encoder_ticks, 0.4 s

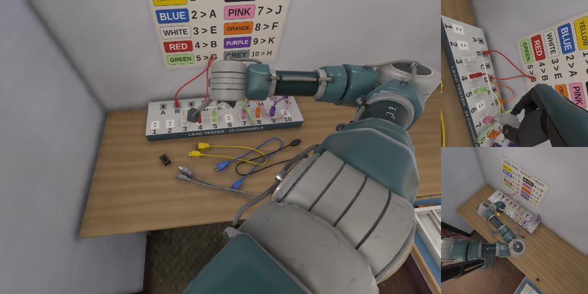R joints -2 79 -6 135 30 -91 47, 405 -394 247, -10 -48 -87, 98 -22 1, 8, tips 19 28 124, 16 59 126, 7 45 63, -10 43 56, -22 42 51. Torso joints 784. Base. Head -45 57. Camera 101 -54 692, 38 -38 -84, -71 -71 0
2020,2952,1984,3582,2392,1009,2578,8,19,28,124,16,59,126,7,45,63,-10,43,56,-22,42,51,784,0,0,2048,1538,2700

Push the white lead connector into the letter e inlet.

2305,2740,1763,3417,2199,817,2462,0,19,54,115,21,34,115,7,45,63,-11,43,55,-22,41,51,785,0,0,2048,1538,2700
